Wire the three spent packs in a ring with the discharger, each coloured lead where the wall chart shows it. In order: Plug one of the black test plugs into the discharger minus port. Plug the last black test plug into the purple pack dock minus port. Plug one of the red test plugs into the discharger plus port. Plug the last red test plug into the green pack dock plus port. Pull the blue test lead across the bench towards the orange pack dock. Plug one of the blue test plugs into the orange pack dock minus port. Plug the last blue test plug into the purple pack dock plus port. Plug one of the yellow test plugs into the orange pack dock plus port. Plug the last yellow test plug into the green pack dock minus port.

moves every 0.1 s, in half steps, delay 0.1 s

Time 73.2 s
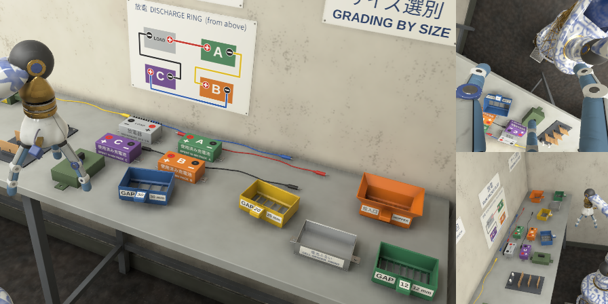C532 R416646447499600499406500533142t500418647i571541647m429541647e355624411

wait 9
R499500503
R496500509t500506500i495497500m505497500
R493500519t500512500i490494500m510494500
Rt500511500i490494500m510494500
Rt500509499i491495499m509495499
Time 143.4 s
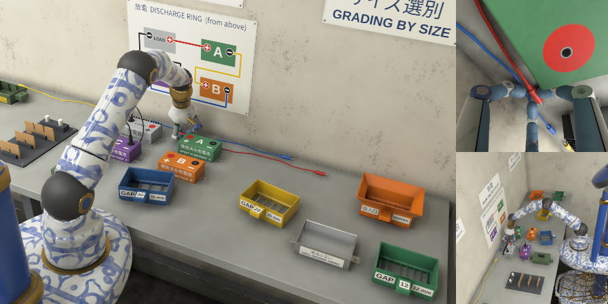C532 R471710602501596528401505488022t500480633i516509632m484510633e448614518

hold
hold
Ri501500500
Rt500505500i496498500m504497500
R498506504
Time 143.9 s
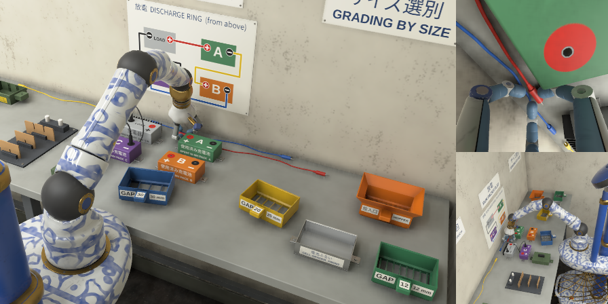C532 R471710602501596528401505488022t500480633i516509632m484510633e448614518

Rt500505500i496497500m504497500
Rt500500499i500499500m501500500
R501506504t500502498i497498498m503499498
Rt500503497i496497497m505499497
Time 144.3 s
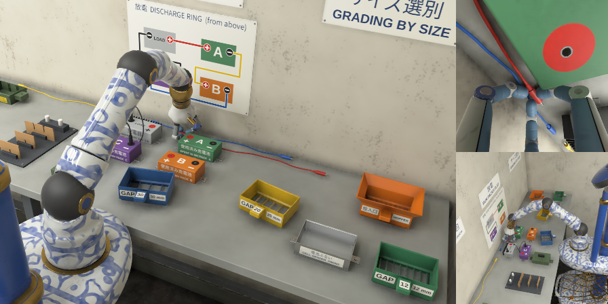C532 R471711602501596528401505488015t500484634i513508633m486507633e448614518

hold
hold
Rm504500498
Rt500502499
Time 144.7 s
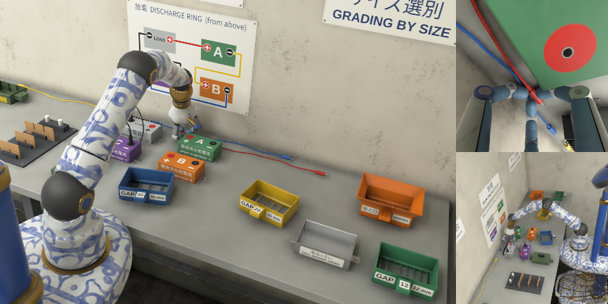C532 R471711602501596528401505488014t500485632i513508632m488505632e448614518

Ri496496497
Rm504501498
Rm504502498
hold
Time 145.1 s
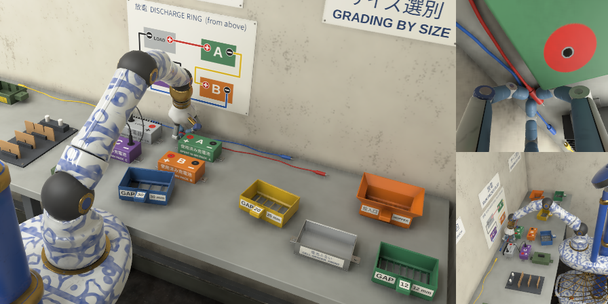C532 R471711602501596528401505488013t500485632i513508632m488505632e448614518

hold
hold
R498504501
R497502500
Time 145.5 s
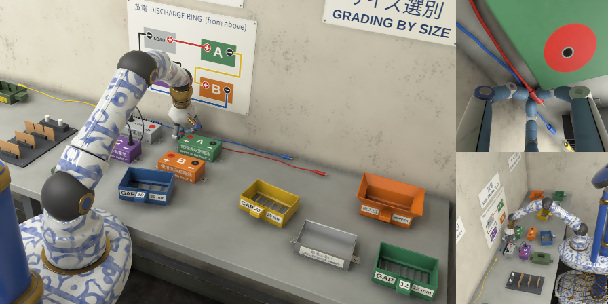C532 R471711602501596528401505488013t500485632i513508633m488505632e448614518

R494502495
R493502490
R491502487t500500501i497496497m502503500
R492504489t500500501i498497498m501502500
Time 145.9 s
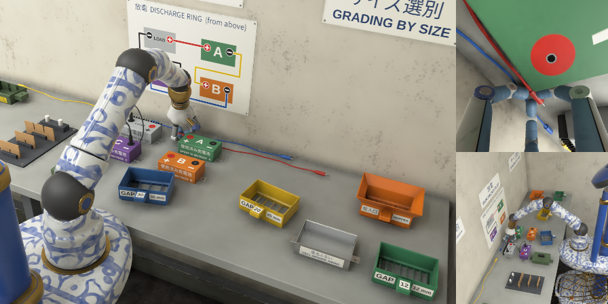C532 R470710600501596529401505488013t500485632i514508633m488506632e447613516

R495504493t500500499i499500499m501500500
Rt500500499i500501500m500499500
Rt500499499i501502500m499500500
Rt500498500i502502500m498501500
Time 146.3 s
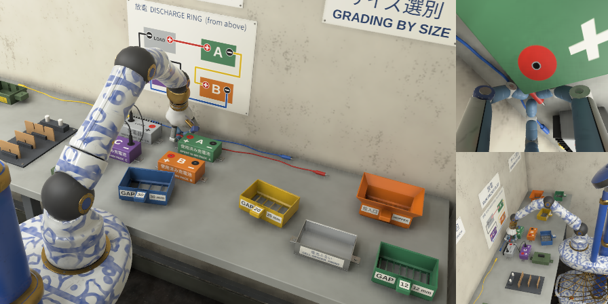C532 R469710598501596529401505488014t500485632i514508632m488506632e447611515

Rt500497500i502502500m497502500
Rm497502500
Rm498502500
R498504504498500501500
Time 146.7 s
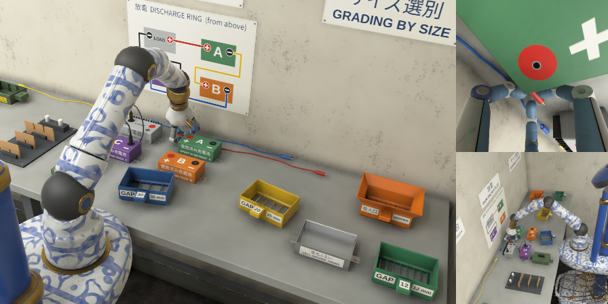C532 R469710598501596528401505488020t500482632i516510632m485508632e447611515

R499502506489500505500
R499502506480500509500
R499504506475500513500t500499501
R501504504476500512500
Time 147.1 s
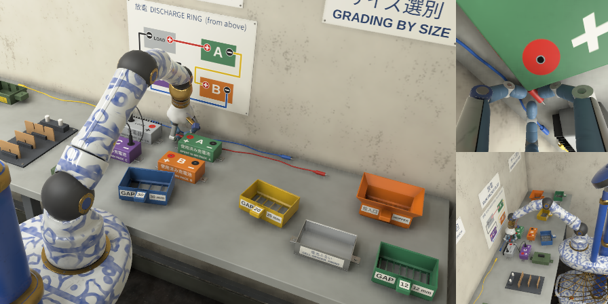C532 R469710598498598521401500487021t500482632i516510633m484509632e448614517

R501502504485500506500m499501501
hold
hold
hold
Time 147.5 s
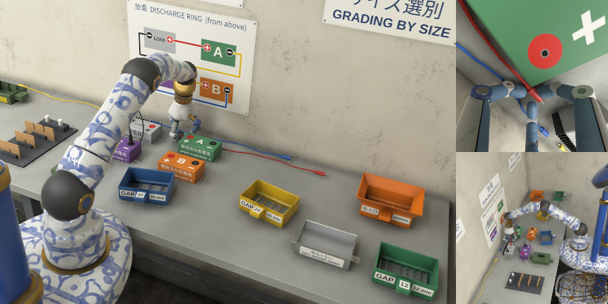C532 R469710598493599510401494488022t500481633i516510633m484509633e449620522

hold
R498504504499498498500
R498506504498496494500
R496508505497494492500
R495508506496494491500
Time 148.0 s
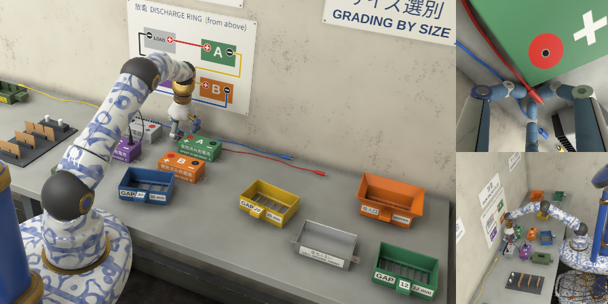C532 R468710598495599509401496486022t500481633i516510633m483509633e448620522

R495508506496496491500
R495508506496496491500
R496508505497496492500
R499506506498498497500
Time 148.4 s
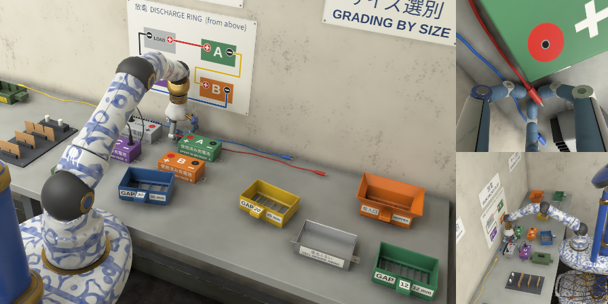C532 R468711598501600506402503482022t500481633i516510633m483509633e445621524

hold
hold
Rt500505500i496497500m505498500
hold
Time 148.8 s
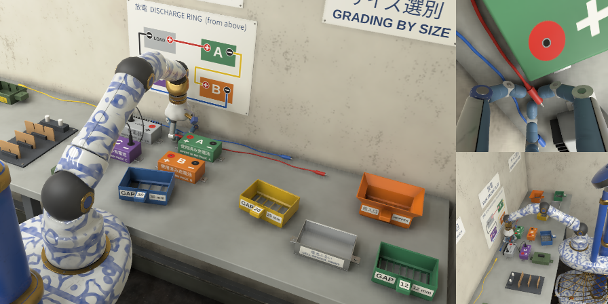C532 R468712598502600505402503482022t500481633i516510632m483509633e445621524

Rt500505500i496497500m505497500
Rt500500499i499499499m501499499
Rt500501498i496497497m504498497
Rt500502497m504498496
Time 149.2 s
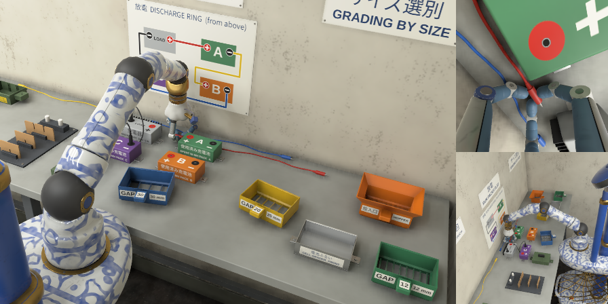C532 R468712598502600506402503482016t500484633i515509633m487507633e445621524

Rt500503498i495497497
Rm504499498
hold
hold
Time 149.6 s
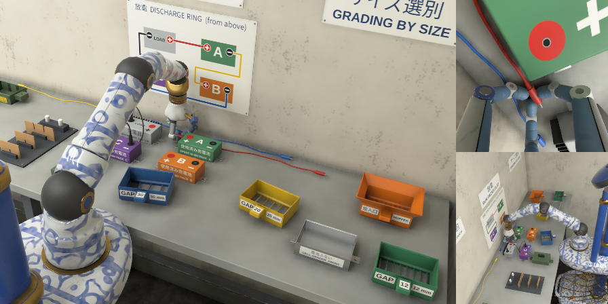C532 R468712598502600506402503482014t500486631i514508632m488505631e445621524

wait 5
Ri495497497
hold
Rm503501499
hold
hold
R500498503t500505497i491495494m507497495
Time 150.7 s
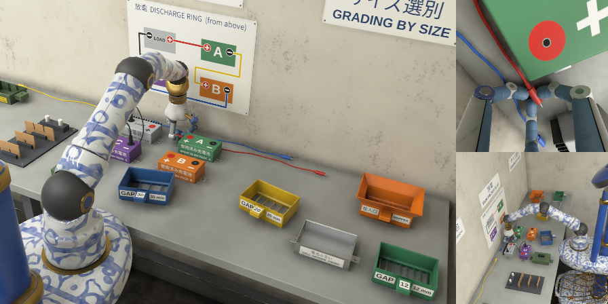C532 R468712598502600506402503482013t500486631i514508632m488506631e445621524

R500492503t500509494i485491489m513494490
R500486503t500511493i482490486m515493488
R501480504t500510494i482489487m514496491
R499470506m512500493
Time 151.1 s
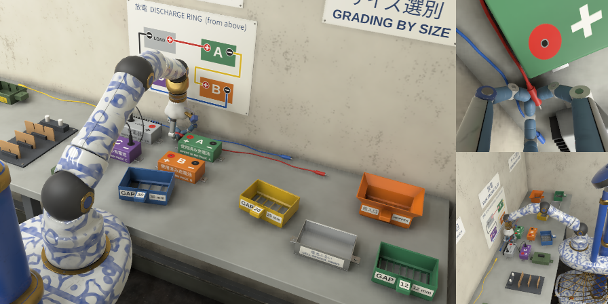C532 R468710598502600506402503482008t500489629i513509631m492500628e444620523

R498462504i484487487
R498458504m513501493
R501462504
R501478504
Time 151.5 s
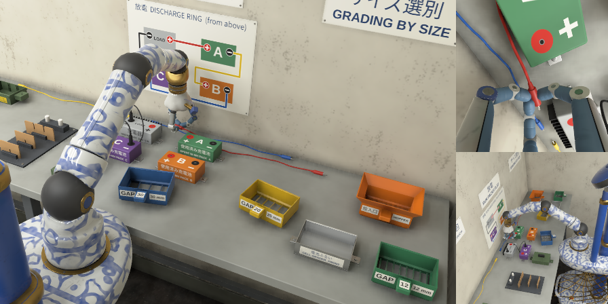C532 R468701598502600506402503482007t500490630i512509631m492500629e444617522

hold
Ri485486487m513503493
hold
hold
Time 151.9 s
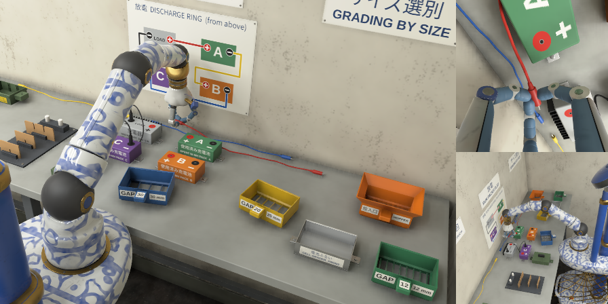C532 R468698598502600506402503482007t500490630i513509631m492500629e444617521

hold
R495484503503494493500i485486487m514504493
R492466503506486484500
R484456501509476472500
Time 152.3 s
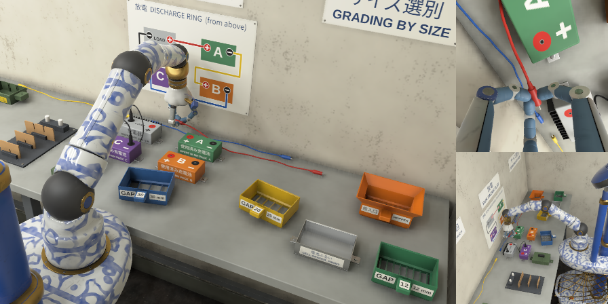C532 R468697598504600506402505480007t500490630i513509631m492500629e443615521

R476458500510470462500
R470462499507470458500
R467468498505470458500i485485487m514505493
R467474498504470456500
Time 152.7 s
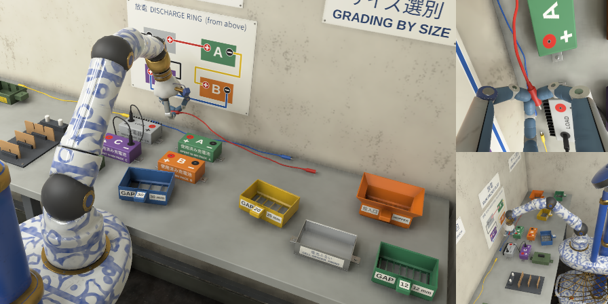C532 R464688598523596515411527464007t500490630i513508631m492500629e432604514

R464478498502472454500
R466486500501474456500
R467498501498476455500
R468528500496478456500
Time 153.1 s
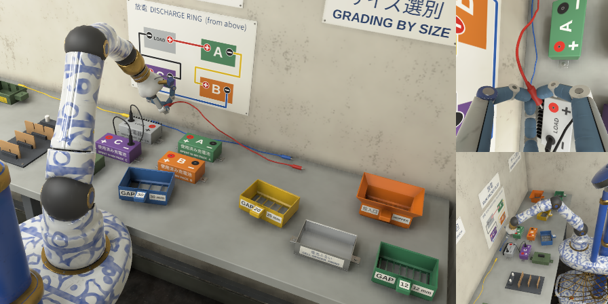C532 R458682597548584526434554448007t500490630i515507632m493501630e420598508

R471554501495482462500i483486486m513506493
R482556503498488477500
R493544505t500510494i479490487m513495490
R500532503499500498500
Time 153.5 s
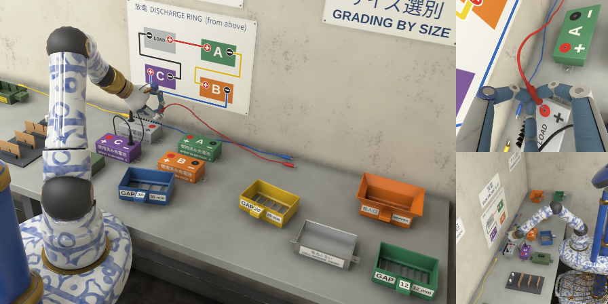C532 R453689596566567535462569439007t500490630i515507632m493502630e410600511

R498522504
Rt500511493i481487486m514497489
hold
hold
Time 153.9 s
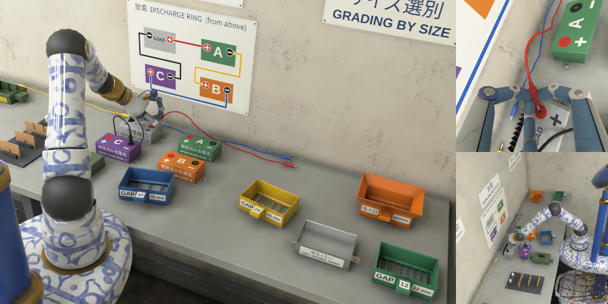C532 R452693596567566534463569438006t500490631i512510632m492499630e409602513

R501504504
hold
hold
hold
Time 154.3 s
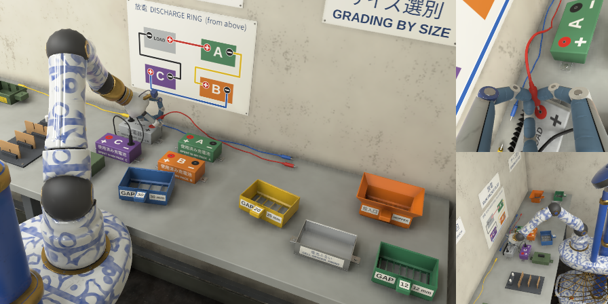C532 R453693596566566534463569438006t500491631i512510632m492499630e409602513

hold
hold
R499506506498500497500
R497510507495500496500
R497512507492500496500
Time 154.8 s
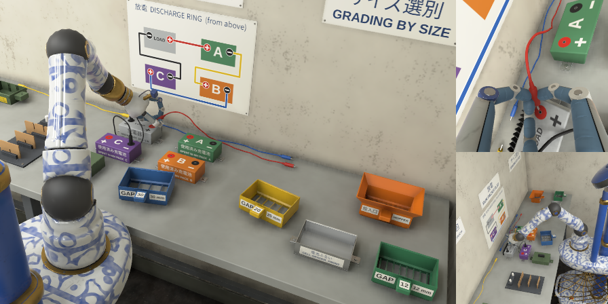C532 R453693596567566534463569438006t500491631i512510632m492499630e409603514

R500512507492500496500
hold
R499504506
R498502504499500498500
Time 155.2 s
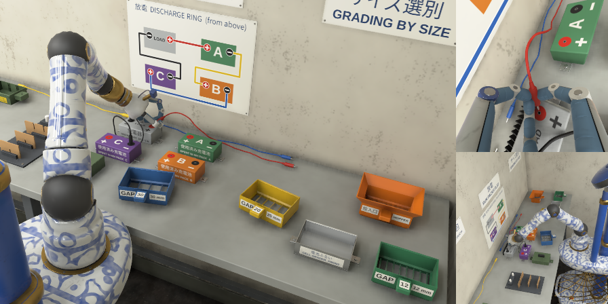C532 R453695597568566531465567435006t500491631i512510632m492499630e408605516

hold
hold
hold
hold
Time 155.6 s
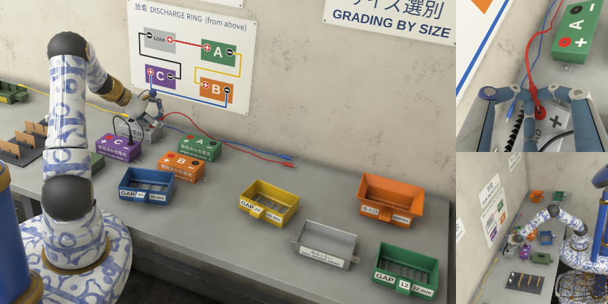C532 R452695597569566531465567435006t500491631i512510632m492499630e408605516

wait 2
R498504504
R495506503499500498500
R493506505
R493506505497500500500
R495506506
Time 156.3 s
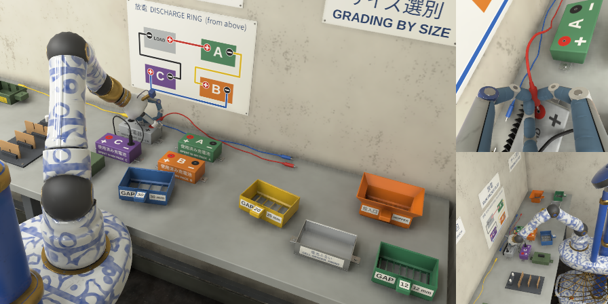C532 R452695596569566531465567435006t500491631i512510632m492499630e408605516

R497508507
R499508506
R499508506
hold
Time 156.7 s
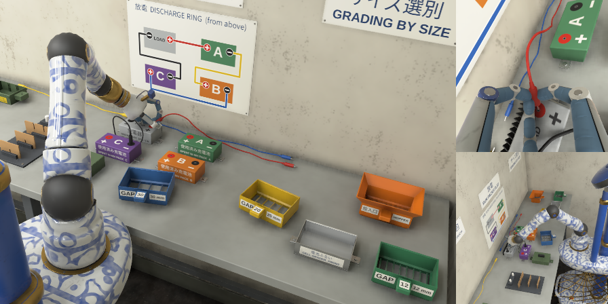C532 R451696597569566530465566434006t500491631i512510632m492499630e408606517

R497508507
R499508506
R498504504t500511492i481486485m515497489
hold
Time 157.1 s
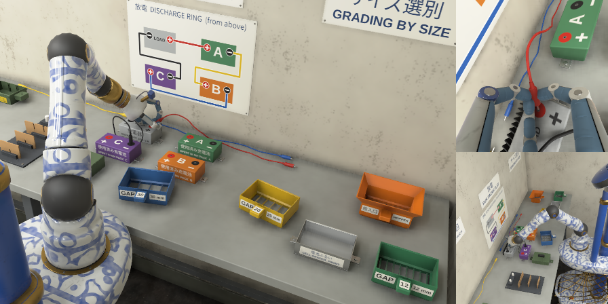C532 R451697597569566530465567434006t500491631i512510632m492499630e407606517

hold
hold
hold
Ri482485485
